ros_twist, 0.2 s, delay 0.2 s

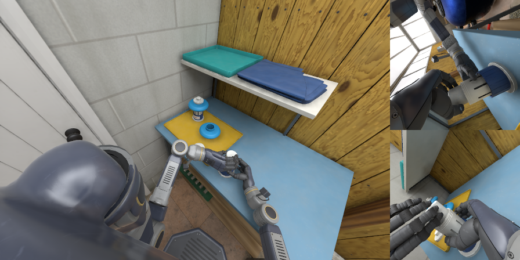R 465 72 72, 10 99 -9, 99 -10 0, 53, tips 16 12 124, 21 80 125, 4 81 125, -12 85 121, -27 80 109. L 457 78 134, 86 -41 -29, 43 90 1, 42, tips 15 -17 124, 22 -74 125, 4 -74 126, -13 -67 121, -28 -69 109. Base. Camera 101 43 648, 59 37 -72, 53 -85 0

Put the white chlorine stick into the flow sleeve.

right_twist: {linear: {x: 0.000, y: 0.000, z: 0.000}, angular: {x: 0.00, y: 0.00, z: 0.00}}
right_gripper: {position: 0.038}
right_thumb: {thumb_x: 0.000, thumb_y: 0.000, thumb_z: 0.000}
right_index: {index_x: 0.000, index_y: 0.000, index_z: 0.000}
right_middle: {middle_x: 0.000, middle_y: 0.000, middle_z: 0.000}
right_ring: {ring_x: 0.000, ring_y: 0.000, ring_z: 0.000}
right_little: {little_x: 0.000, little_y: 0.000, little_z: 0.000}
left_twist: {linear: {x: -0.003, y: 0.003, z: 0.005}, angular: {x: 0.00, y: 0.00, z: 0.00}}
left_gripper: {position: 0.046}
left_thumb: {thumb_x: 0.000, thumb_y: 0.054, thumb_z: 0.005}
left_index: {index_x: -0.001, index_y: -0.036, index_z: 0.007}
left_middle: {middle_x: -0.002, middle_y: -0.026, middle_z: 0.006}
left_ring: {ring_x: 0.000, ring_y: -0.015, ring_z: 0.000}
left_little: {little_x: 0.000, little_y: -0.016, little_z: 0.000}
cmd_vel: {linear: {x: 0.000, y: 0.000}, angular: {z: 0.00}}
